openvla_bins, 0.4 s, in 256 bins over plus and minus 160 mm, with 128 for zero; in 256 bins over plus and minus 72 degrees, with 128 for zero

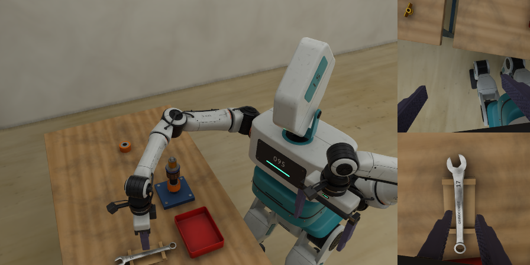R -178 360 1222, 0 78 63, -15 -62 77, 40. L 328 263 995, 0 78 63, -65 -48 59, 128. Base. Camera 1129, 0 -78 -63

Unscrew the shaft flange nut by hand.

139 81 138 129 185 174 70 128 128 128 128 128 128 255 128 128 128
